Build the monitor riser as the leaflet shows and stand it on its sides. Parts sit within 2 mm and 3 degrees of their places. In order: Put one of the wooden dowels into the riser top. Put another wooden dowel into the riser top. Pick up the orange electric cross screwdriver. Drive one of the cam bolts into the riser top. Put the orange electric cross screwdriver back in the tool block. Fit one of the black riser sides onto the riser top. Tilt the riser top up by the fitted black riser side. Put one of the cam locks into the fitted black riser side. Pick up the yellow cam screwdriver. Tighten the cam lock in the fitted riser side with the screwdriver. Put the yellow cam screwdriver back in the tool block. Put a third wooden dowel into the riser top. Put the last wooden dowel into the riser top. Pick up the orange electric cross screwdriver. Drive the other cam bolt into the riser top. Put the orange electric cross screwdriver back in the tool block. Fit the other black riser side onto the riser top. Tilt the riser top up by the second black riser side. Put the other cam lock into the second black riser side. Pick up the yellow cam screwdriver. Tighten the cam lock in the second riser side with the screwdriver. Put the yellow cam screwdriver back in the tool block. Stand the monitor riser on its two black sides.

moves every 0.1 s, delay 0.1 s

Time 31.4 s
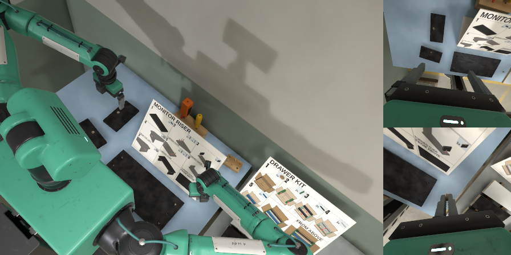C560 R546807334500600500600500507006e596707269 L454753419500600500578500437110e366681444

R456525476e497525513
R457524476e495529513
R456525476e494532515
R456525476
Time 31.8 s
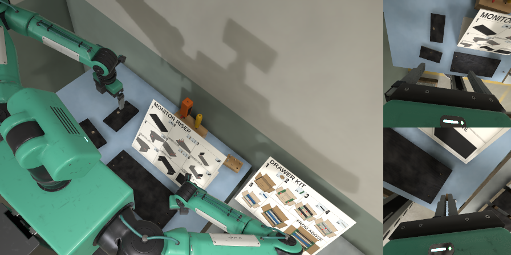C560 R528818324500600500600500507006e594719275 L454753419500600500578500437110e366681444

R457526476
R461526478
R473527485e487534504
R488525493e489526495
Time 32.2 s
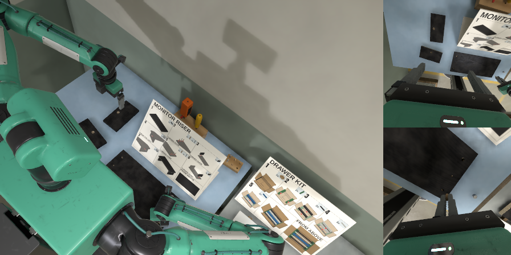C560 R513827316500600500600500507006e590732279 L454753419500600500578500437110e366681444

R497516498e494514493
hold
hold
hold
